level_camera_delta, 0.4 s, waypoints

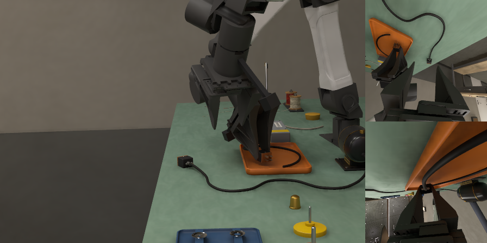R 151 303 1178, 36 67 -64, 86 1 50, 24. L 77 206 1050, -16 85 50, -94 2 -33, 52. Camera 328, -1 19 98, 100 4 0

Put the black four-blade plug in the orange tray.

R500507500500500500490 L500500500
